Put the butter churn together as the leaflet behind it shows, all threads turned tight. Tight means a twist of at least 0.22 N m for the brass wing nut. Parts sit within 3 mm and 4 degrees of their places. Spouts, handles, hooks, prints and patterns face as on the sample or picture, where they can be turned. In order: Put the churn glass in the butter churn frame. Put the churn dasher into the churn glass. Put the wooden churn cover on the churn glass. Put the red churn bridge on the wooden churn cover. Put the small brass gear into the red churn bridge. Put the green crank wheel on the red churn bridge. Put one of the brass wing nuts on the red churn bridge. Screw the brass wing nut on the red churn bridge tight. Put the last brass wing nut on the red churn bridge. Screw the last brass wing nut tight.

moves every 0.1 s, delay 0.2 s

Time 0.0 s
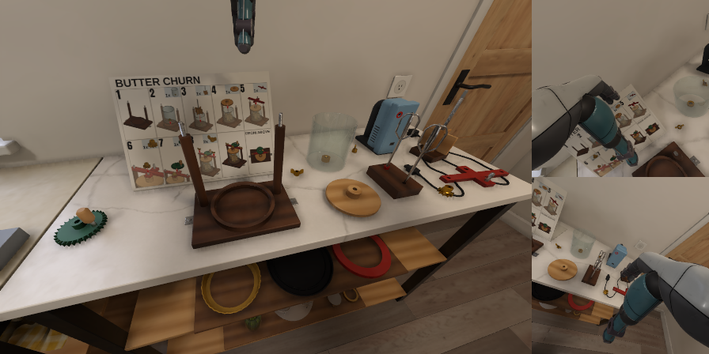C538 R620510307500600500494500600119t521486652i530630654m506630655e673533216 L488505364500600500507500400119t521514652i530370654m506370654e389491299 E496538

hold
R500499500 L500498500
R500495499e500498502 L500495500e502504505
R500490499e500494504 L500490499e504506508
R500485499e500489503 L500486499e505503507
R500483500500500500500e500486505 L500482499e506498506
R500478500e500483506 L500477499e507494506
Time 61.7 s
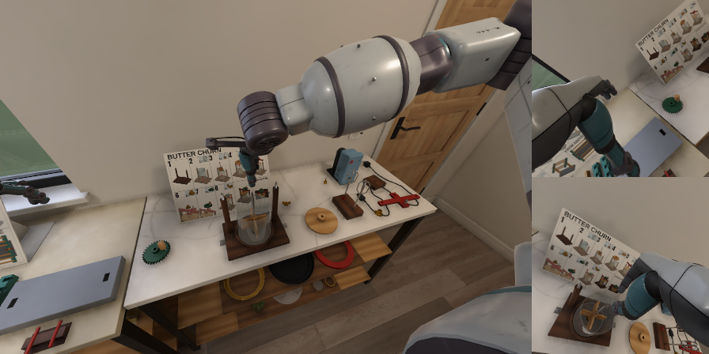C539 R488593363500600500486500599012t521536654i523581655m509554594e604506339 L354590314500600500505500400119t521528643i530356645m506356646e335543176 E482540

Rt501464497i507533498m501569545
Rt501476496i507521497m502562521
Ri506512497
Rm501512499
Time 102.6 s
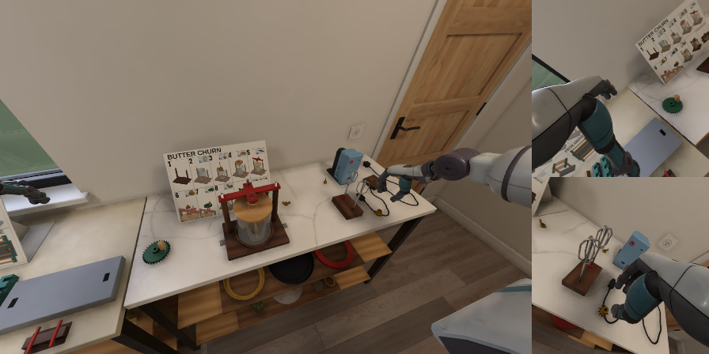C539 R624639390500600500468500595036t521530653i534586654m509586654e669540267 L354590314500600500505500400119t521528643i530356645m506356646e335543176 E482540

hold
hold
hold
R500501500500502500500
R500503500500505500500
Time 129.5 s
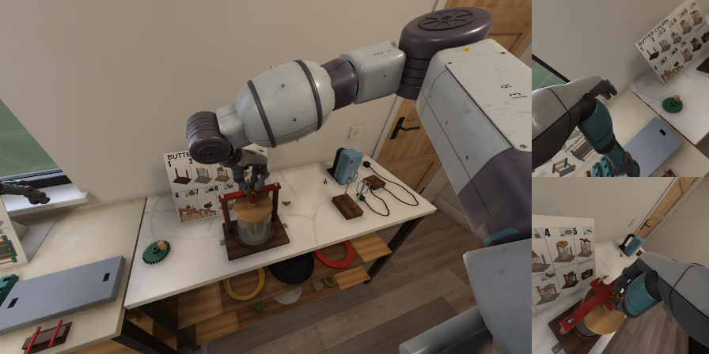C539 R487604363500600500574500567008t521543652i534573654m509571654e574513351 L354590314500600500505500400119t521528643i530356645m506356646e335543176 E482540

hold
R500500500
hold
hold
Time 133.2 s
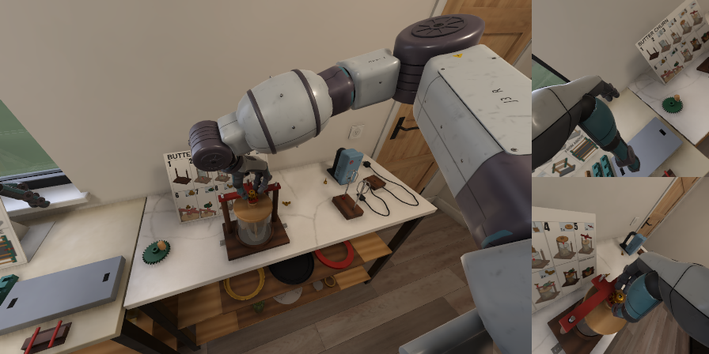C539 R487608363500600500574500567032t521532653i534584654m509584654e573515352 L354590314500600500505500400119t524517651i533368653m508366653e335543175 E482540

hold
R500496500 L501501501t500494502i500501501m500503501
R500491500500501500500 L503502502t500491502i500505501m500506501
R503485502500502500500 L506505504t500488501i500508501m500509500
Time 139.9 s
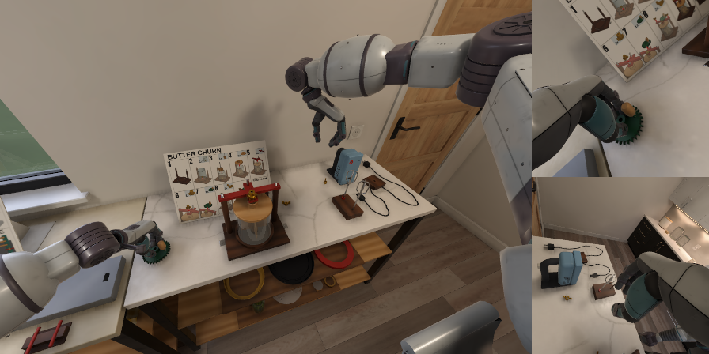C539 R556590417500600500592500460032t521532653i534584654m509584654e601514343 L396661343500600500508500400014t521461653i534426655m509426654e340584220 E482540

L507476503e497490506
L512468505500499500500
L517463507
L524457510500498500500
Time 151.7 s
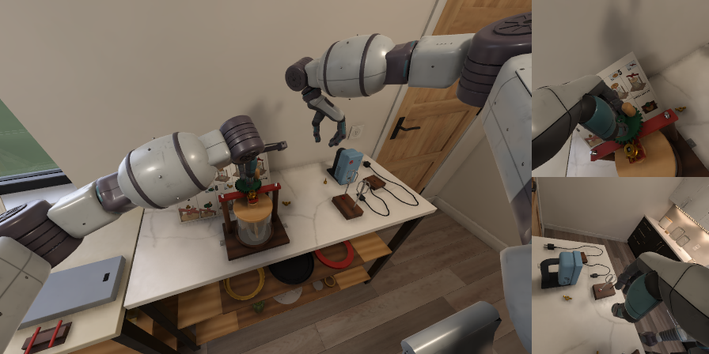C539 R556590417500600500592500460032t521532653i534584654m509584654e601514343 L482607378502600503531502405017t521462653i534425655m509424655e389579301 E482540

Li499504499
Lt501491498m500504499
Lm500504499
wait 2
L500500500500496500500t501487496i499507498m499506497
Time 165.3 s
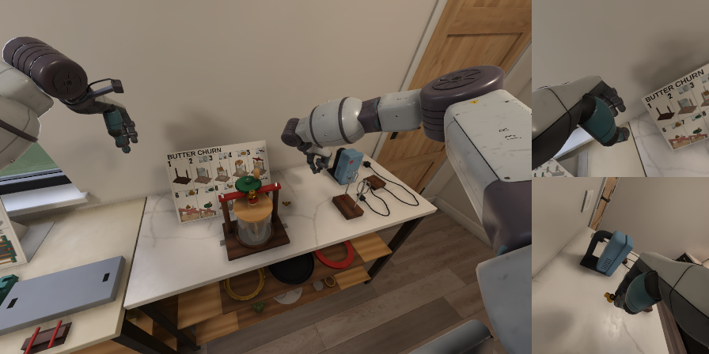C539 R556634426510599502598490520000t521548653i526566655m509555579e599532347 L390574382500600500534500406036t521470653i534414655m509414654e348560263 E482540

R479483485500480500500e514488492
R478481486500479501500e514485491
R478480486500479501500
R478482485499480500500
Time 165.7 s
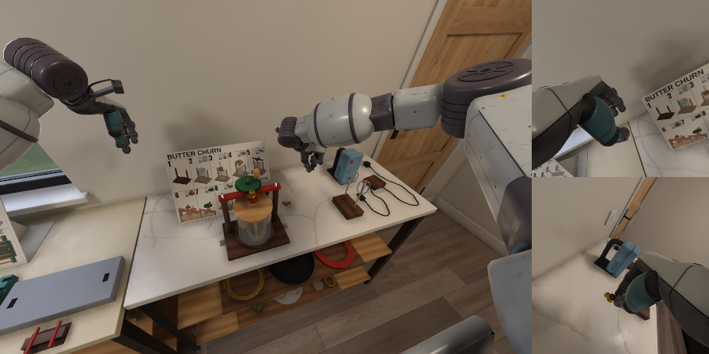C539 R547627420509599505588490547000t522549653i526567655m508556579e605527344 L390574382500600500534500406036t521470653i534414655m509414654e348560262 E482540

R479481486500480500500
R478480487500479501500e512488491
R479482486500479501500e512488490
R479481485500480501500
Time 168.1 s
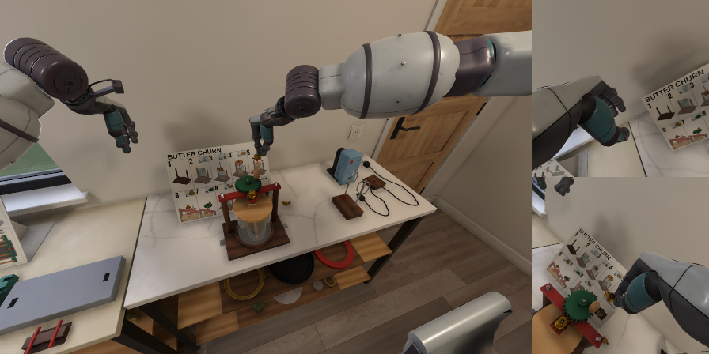C539 R493583387495600508437491577000t522549653i526567655m508556579e621509329 L390574382500600500534500406036t521470653i534414655m509414654e348561263 E482540

R478504487499479501500
R479508487499479500500
R479510487499480500500
R478512488499480501500
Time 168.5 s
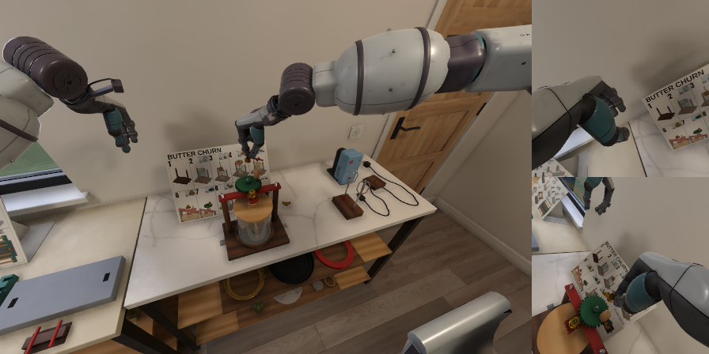C539 R484584381492600506418490556000t522549653i526567655m508556579e618510332 L390574382500600500534500406036t521470653i534414655m509414654e348561263 E482540

R478514487499479501500e485510513
R478515487500479500500
R478514486500479500500
R478516487500480501500
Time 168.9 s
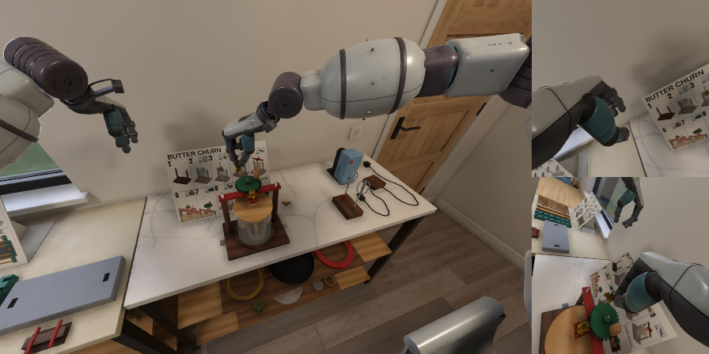C539 R475589375491600503405491530000t522549653i526567655m508556579e612513337 L390574382500600500534500406036t521470653i534414655m509414654e348560263 E482540

R479517487499481501500
R482516490500483500500
R484515491500485500500
R488514493500488500500t504515495e486514509
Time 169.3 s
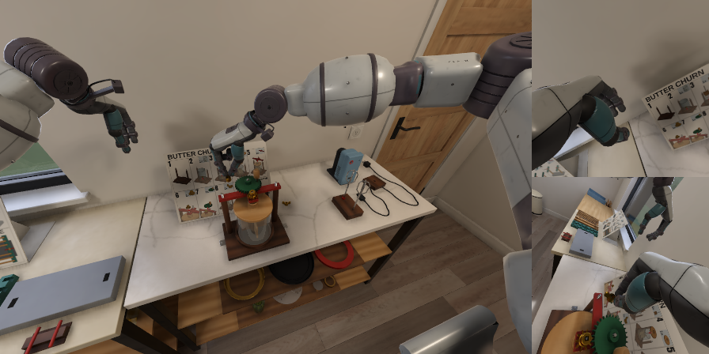C539 R467595370490600500401490503000t522549653i526567655m508556579e604522343 L390574382500600500534500406036t521470653i534414655m509414654e348560263 E482540

R491512493499491500500
R495508496500495500500
R498508498500497500500
R499504500
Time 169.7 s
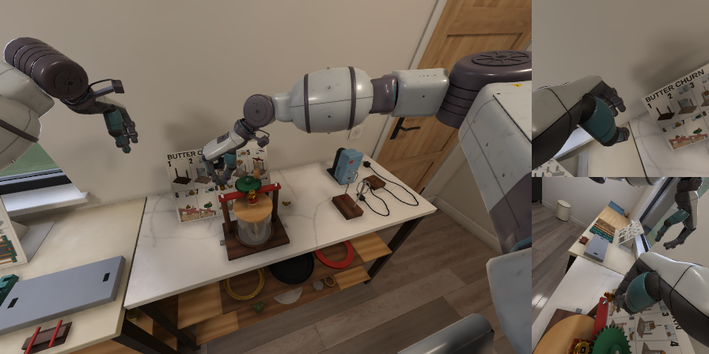C539 R462601367491600499401491487000t523549653i526567655m508556579e600527346 L390574382500600500534500406036t521470653i534414655m509414654e348560263 E482540

hold
hold
R500500500
hold
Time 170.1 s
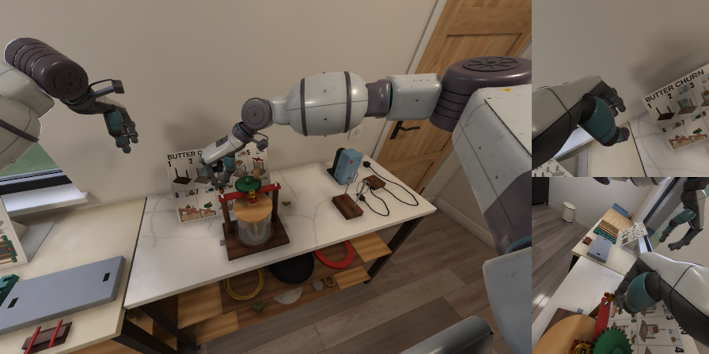C539 R462602367491600499401491486000t523549653i526567655m508556579e599528347 L390574382500600500534500406036t521470653i534414655m509414654e348561263 E482540

hold
R500501501
R500502501
R500504501
R500504501
R500505501
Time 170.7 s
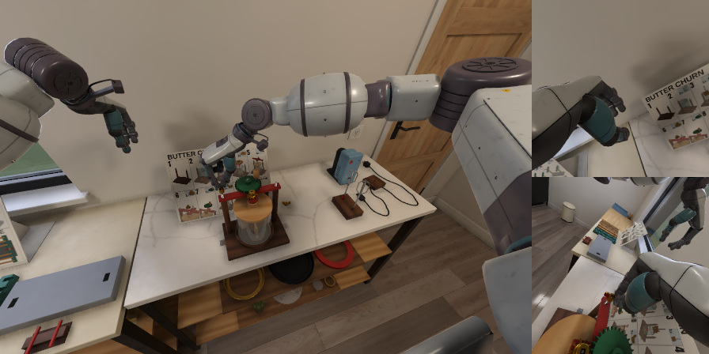C539 R462603367491600499401491486000t523549653i526567655m508556579e599529347 L390574382500600500534500406036t521470653i534414655m509414654e348561263 E482540

R500505501
R500506500
R500506500
R500505500
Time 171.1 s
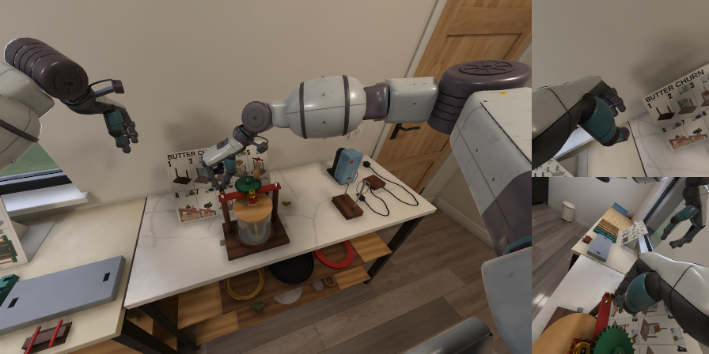C539 R462605368491600499401491486000t523549653i526567655m508556579e599530347 L390574382500600500534500406036t521470653i534414655m509414654e348561263 E482540

R500504500
R500503500
hold
hold
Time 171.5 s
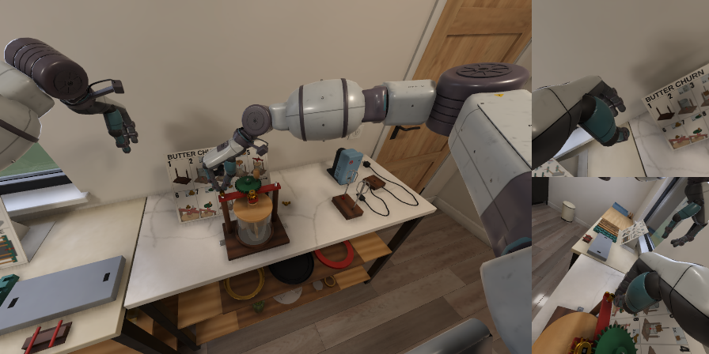C539 R462607368491600499401491486000t523549653i526567655m508556579e599531347 L390574382500600500534500406036t521470653i534414655m509414654e348561263 E482540

hold
R500501500
hold
R501503500
R501503500
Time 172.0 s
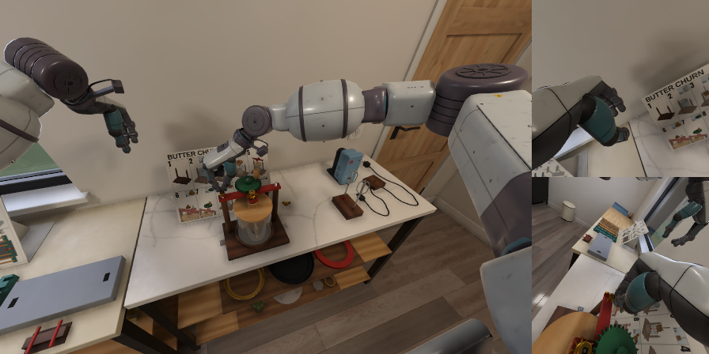C539 R462607368491600499401491486000t523549653i526567655m508556579e599531347 L390574382500600500534500406036t521470653i534414655m509414654e348561263 E482540

R500503500e498498501
R500502500
hold
hold
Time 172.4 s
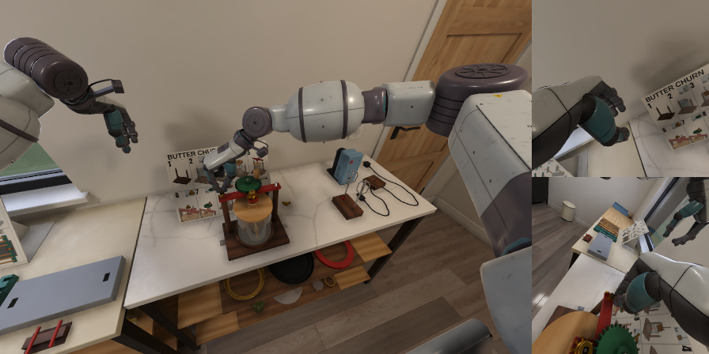C539 R462608367491600499401491486000t523549653i526567655m508556579e599531347 L390574382500600500534500406036t521470653i534414655m509414654e348561263 E482540

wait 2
Rt502508498i500492497
Rt500499500i500499500
Ri500501500
hold
Rt500499500i500501500
hold
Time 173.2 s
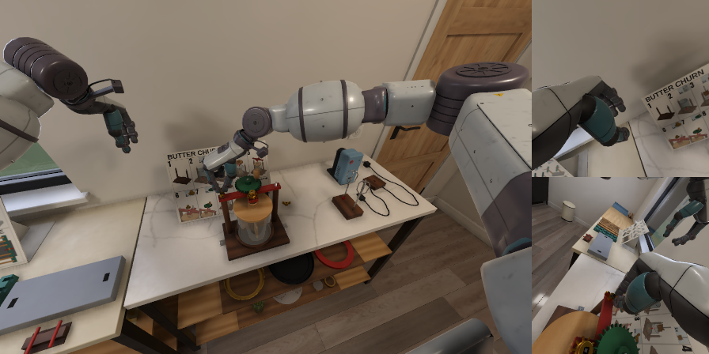C539 R462608367491600499401491486000t522547653i526569656m508556579e599531347 L390574382500600500534500406036t521470653i534414655m509414654e348561263 E482540

Rt501495500i500505500m500500501
Rt500492500i499509499m500499506
Rt499494500i498507499m500500507
Rt499497500m500500507
Ri499500500m500501505
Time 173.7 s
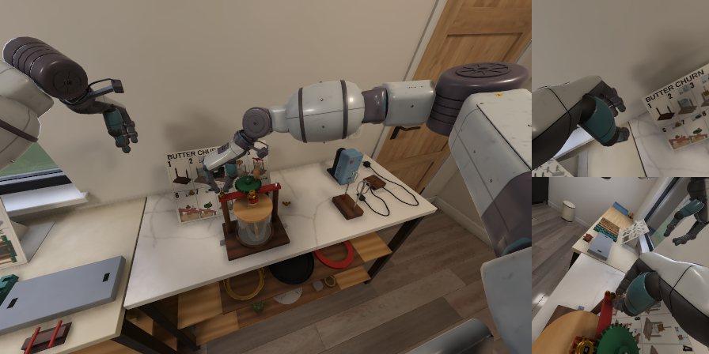C539 R462608367491600499401491486004t522541653i525575655m508555582e599531347 L390574382500600500534500406036t521470653i534414655m509414654e348560263 E482540

Rm500500503
R499500499t499496500i499503500m500500503
R498500499500500498500t500493500i499507500
R497500499500500497500t500490500i499510500m500500502
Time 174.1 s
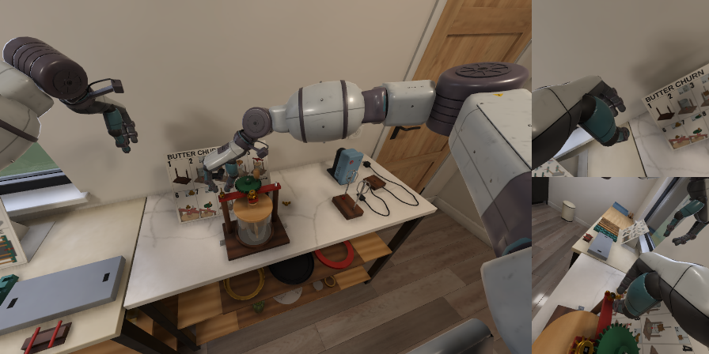C539 R462608367491600499401491486006t522539653i524577655m509556588e599531347 L390574382500600500534500406036t521470653i534414655m509414654e348560263 E482540

R496500499501500496500t500491500i499509500m500500502
R495500498501500496500
R495500498501500497500m500499501
R496501498500500497500m500499501
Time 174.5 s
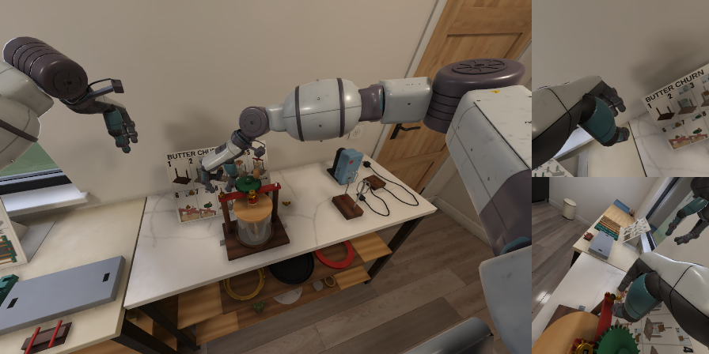C539 R461608367495600500401495486022t521529653i523587655m509556591e595528348 L390574382500600500534500406036t521470653i534414655m509414654e348560263 E482540

R497501499500500497500m500499501
R499500496500500497500
R504500489
R505500483e506492496
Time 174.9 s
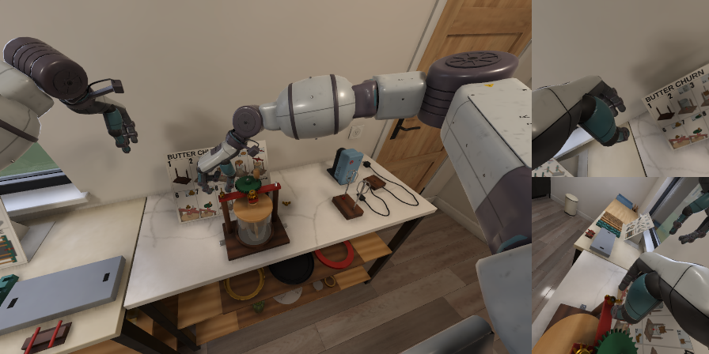C539 R459609366499600500401499486024t521527653i523588655m509555593e592526349 L390574382500600500534500406036t521470653i534414655m509414654e348560263 E482540

R501499481e503490497
R494499483
R487502487
R482501494
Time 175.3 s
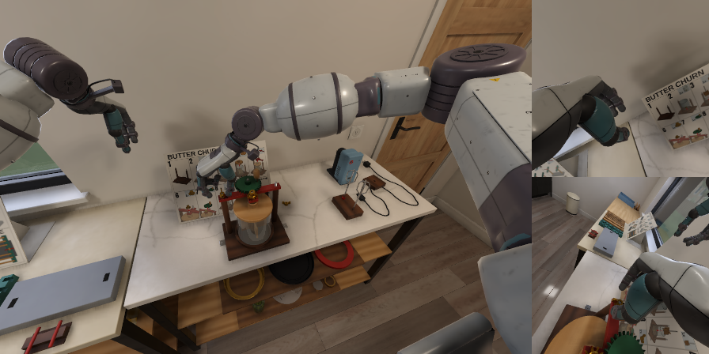C539 R460608360500600500401500486024t521527653i523588655m509554593e592523349 L390574382500600500534500406036t521470653i534414655m509414654e348561263 E482540

R480499501t501502500
R483500508
R487500514t500504499
R494500519t498505499e493503503
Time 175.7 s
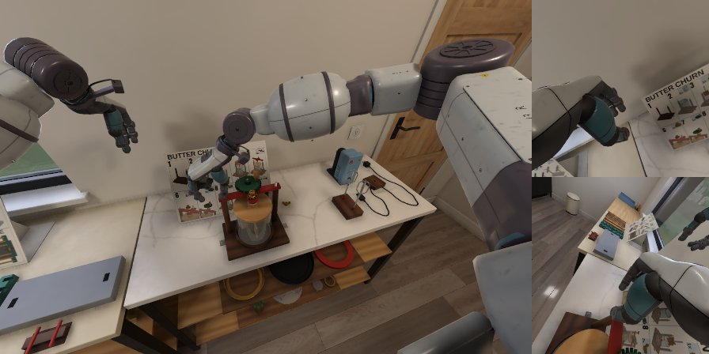C539 R453609358500600500401500486027t522524654i523588655m509554593e586523351 L390574382500600500534500406036t521470653i534414655m509414654e348561263 E482540

R502500521t494505499
R510501520t491503499
R517501515t492500500
R520502507t492496500
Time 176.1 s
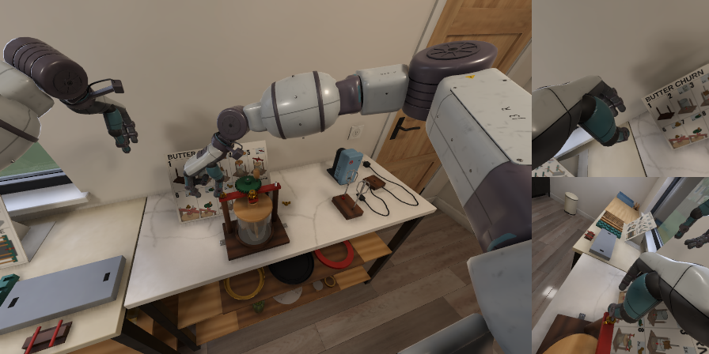C539 R452608364500600500401500486019t526532653i523588655m509554593e585524352 L390574382500600500534500406036t521470653i534414655m509414654e348560263 E482540

R521501498t494493501
R518501490t498492501
R512500483t501492501e512494494
R503500480t503494501e504491497
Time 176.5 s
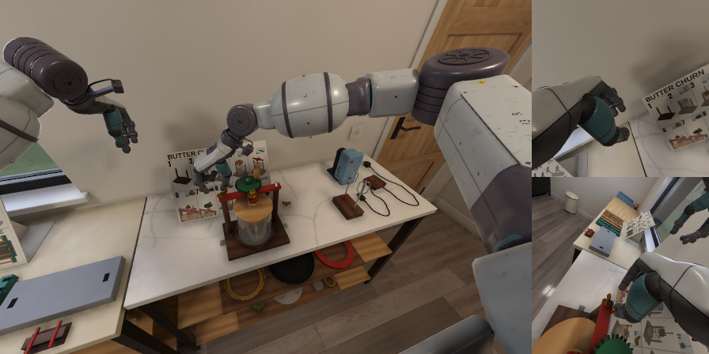C539 R459609365500600500401500486020t516532652i523588655m509554593e592526349 L390574382500600500534500406036t521470653i534414655m509414654e348560262 E482540

R494500481t504496501
R488502485t505499501
R482499492t505502501
R480499500t505504500
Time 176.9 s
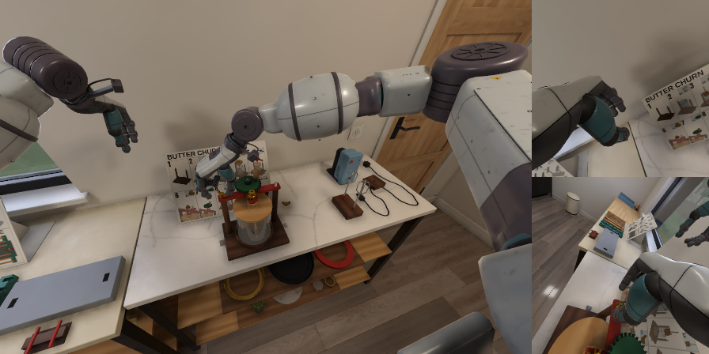C539 R459609358500600500401500486028t517523653i523588655m509554593e592523349 L390574382500600500534500406036t521470653i534414655m509414654e348561263 E482540

R482500507t503506500
R486500512t502507499
R492500518t500508499e491502503
R500501520t496507499
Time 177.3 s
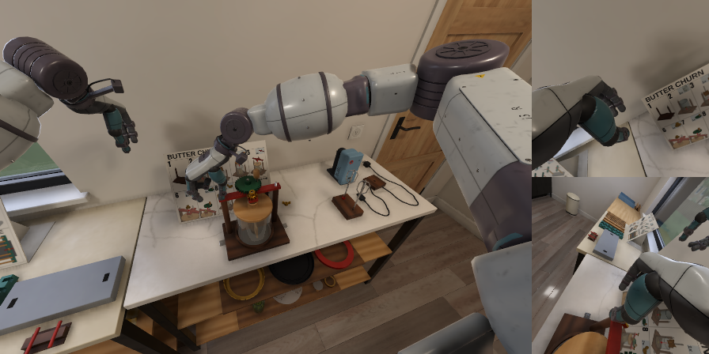C539 R452609359500600500401500486029t525523654i523588655m509554593e585524351 L390574382500600500534500406036t521470653i534414655m509414654e348560263 E482540

R508501521t492505499
R515502516t492502499
R520502509t491498499
R521502500t492493500
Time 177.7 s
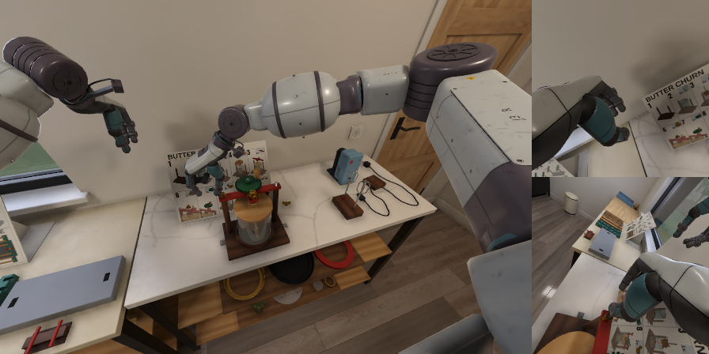C539 R453608365500600500401500486016t527535652i523588655m509554593e587525351 L390574382500600500534500406036t521470653i534414655m509414654e348561263 E482540

R520501492t495491501
R514501485t498490502e513494494
R506500481t501492502
R496500481t503494501
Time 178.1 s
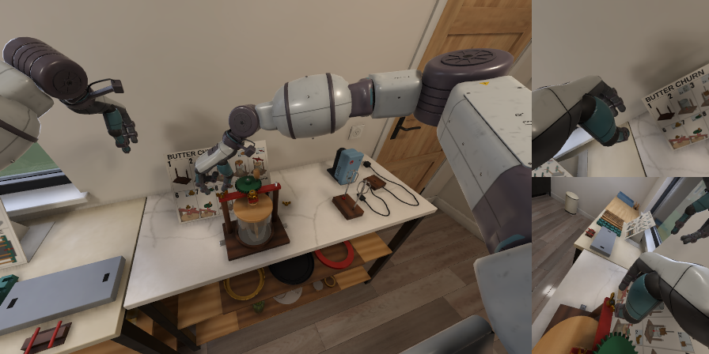C539 R460609364500600500401500486020t516531652i523588655m509554593e593525348 L390574382500600500534500406036t521470653i534414655m509414654e348560262 E482540

R489501484t505497501
R484501490t506500500
R481500497t505502500
R482500504t505505500
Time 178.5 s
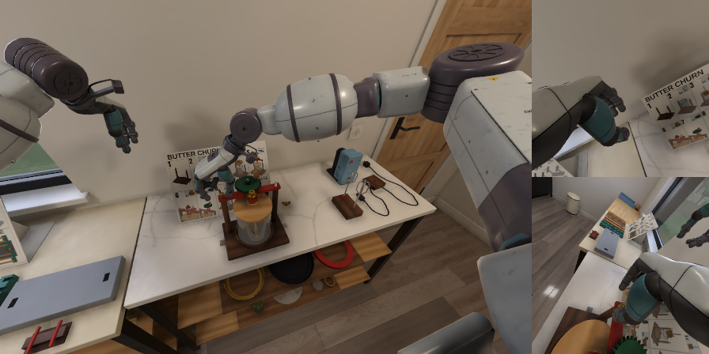C539 R458609358500600500401500486029t518522654i523588655m509554593e590523350 L390574382500600500534500406036t521470653i534414655m509414654e348561263 E482540

R485499511t503507500e484500505
R491500517t501508499
R497500520t497508499
R505501521t493507499
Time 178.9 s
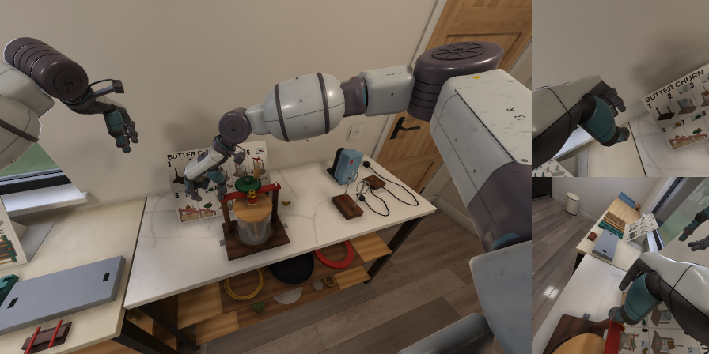C539 R452609360500600500401500486028t527524654i523588655m509554593e584523351 L390574382500600500534500406036t521470653i534414655m509414654e348560263 E482540

R513502519t491504499
R519502512t491500500
R522502503t491494501e519501494
R520501494t494491501
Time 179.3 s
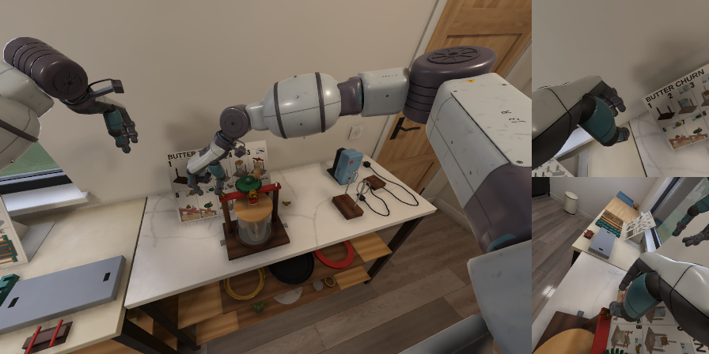C539 R454609366500600500401500486015t525537652i523589655m509554593e588526351 L390574382500600500534500406036t521470653i534414655m509414654e348561263 E482540

R515500487t497490501
R508500482t500492501
R499501481t502494501
R491501483t504496501
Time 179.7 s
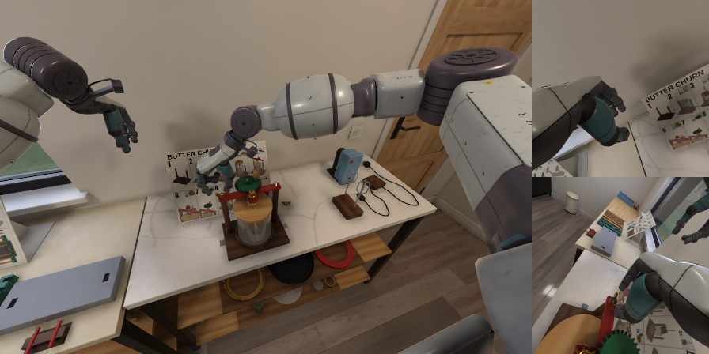C539 R460609363500600500401500486022t516529653i523588655m509554593e593525349 L390574382500600500534500406036t521470653i534414655m509414654e348561262 E482540

R485501488t505499500e486492504
R482500494t506501500
R481500502t505504500
R483499510t504506500
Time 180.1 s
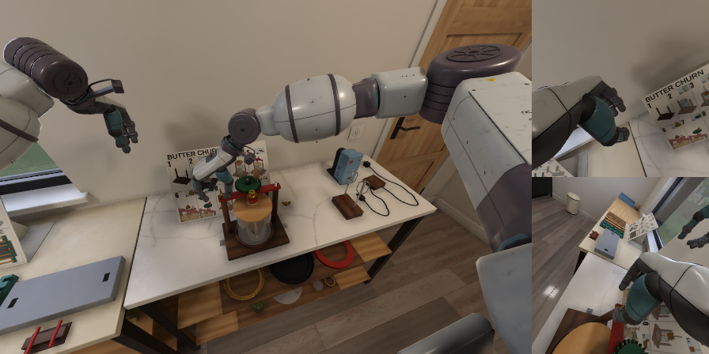C539 R457609357500600500401500485030t518522653i523589655m509554593e589523350 L390574382500600500534500406036t521470653i534414655m509414654e348561263 E482540

R488499516t503507499
R496500520t499508499
R504501522t494507499
R511501519e509504498
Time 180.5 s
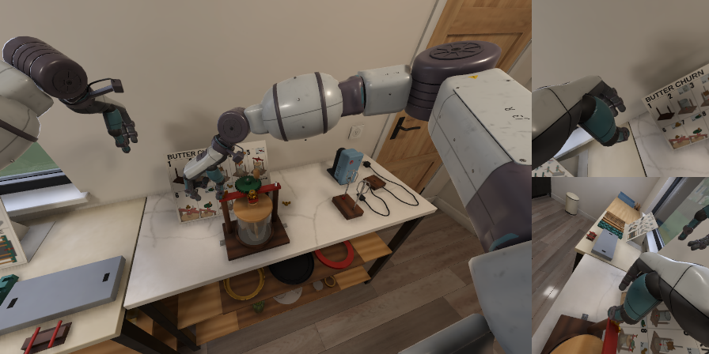C539 R451609361500600499401500486026t530525653i523589655m509554593e584525352 L390573382500600500534500406036t521470653i534414655m509414654e348560263 E482540

R517501514t491500500
R521501505t491495501
R522502497t492491501
R517501489t495489501
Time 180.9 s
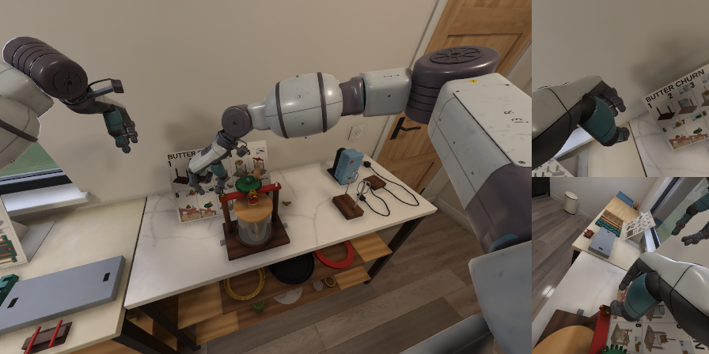C539 R455609366500600500401500486014t523537652i523589655m509554593e589526350 L390574382500600500534500406036t521470653i534414655m509414654e348561263 E482540

R510500484t499490501
R504500484t502493501e505493497
Rt504496501e501494498
Rt505499501
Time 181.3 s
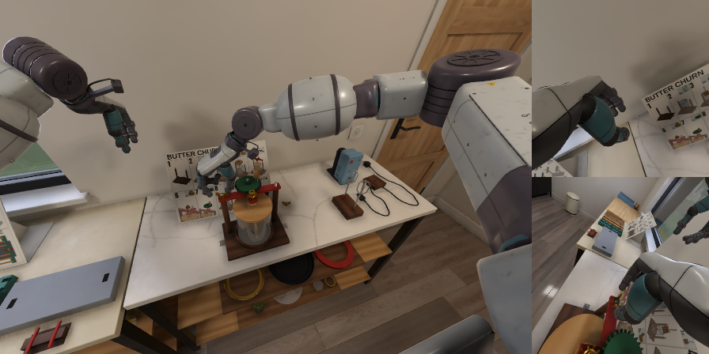C539 R461609362500600500401500486025t515526653i523589655m509554593e593525348 L390574382500600500534500406036t521470653i534414655m509414654e348560262 E482540

Rt505501501
Rt505503500
R501500500t503504499i500497500
R501499502i500493500
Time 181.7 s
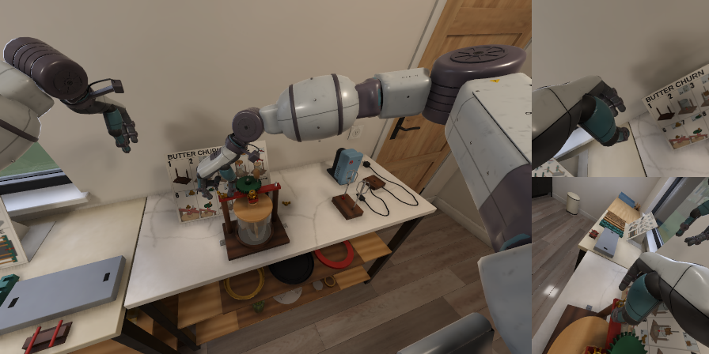C539 R461610361500600500401500486029t520522654i523589655m509554593e594525349 L390574382500600500534500406036t521470653i534414655m509414654e348561263 E482540

R502500503i501490500
R503500503t500501500i501489500
R503500504t500506499i501497499m500500499
R503500504t501517497i502489496m500500496
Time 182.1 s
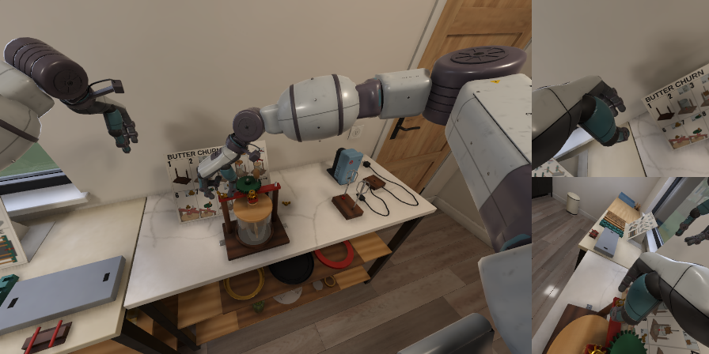C539 R462610362500600500401500486023t522525653i523580655m509554593e594525348 L390574382500600500534500406036t521470653i534414655m509414654e348561263 E482540

R503500504t502526494i503482493
R503500504t502525494i503481493m500500496
R502499503500506500500t501520495i502488496m500500496
R502501501500516500500m500500496
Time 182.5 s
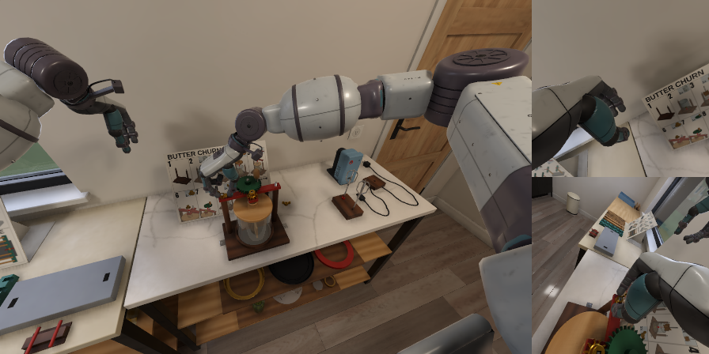C539 R463609363500600500401500486002t522540651i525569651m509554589e595526348 L390574382500600500534500406036t521470653i534414655m509414654e348561263 E482540

R502501500500524500500t502506498m500500496e500470494
R503501499500526500500i502489496m500500496
R503502499500526499500m500500496e501483496
R503502499500527499500m500500496e504508500
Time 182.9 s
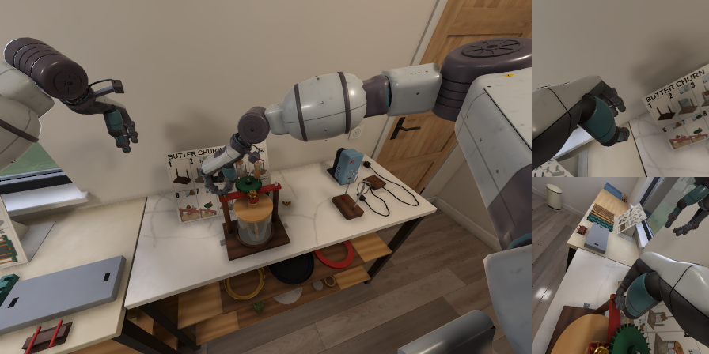C539 R463609364499600500400499509000t522550648i525568652m509555584e596517346 L390574382500600500534500406036t521470653i534414655m509414654e348561263 E482540

R502502499500527499500m500501497e508525503
R503503499501531500500m500501498e507539505
R503502500501537500500e500541507
R504502500500543500500
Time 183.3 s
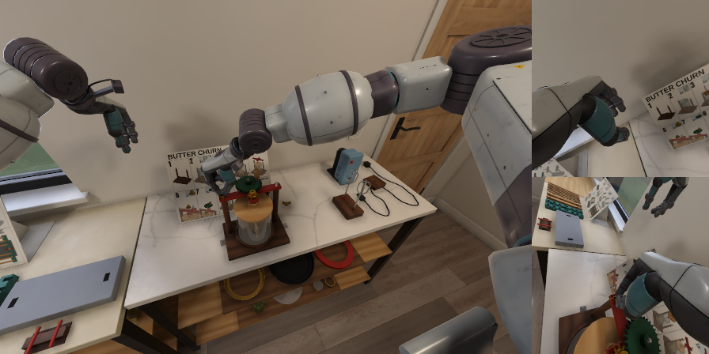C539 R463609363500600499410500544000t522551648i526568652m509555579e598524347 L390574382500600500534500406036t521470653i534414655m509414654e348560263 E482540

R503502500500546499500
R502503499501547499500
R502503498501547499500t500501500e455500514
R503503498500546499500i501491496
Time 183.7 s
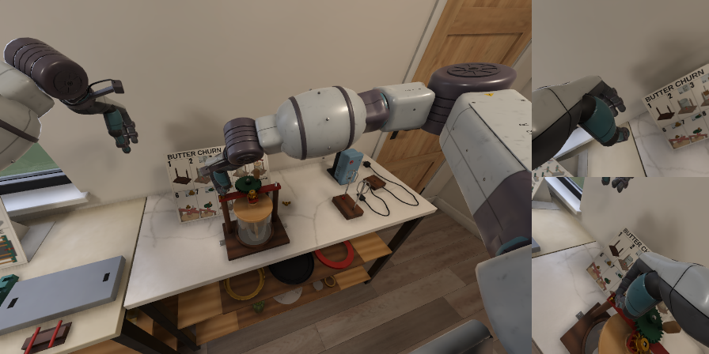C539 R463609364499600499450500587000t523552647i526567652m509556579e590532351 L390574382500600500534500406036t521470653i534414655m509414654e348560263 E482540

R503503499500546498500e447492511
R503503498500543498500t502500500
R503503498500536498500i500492496e459498507
R503503498500531498500e466496504
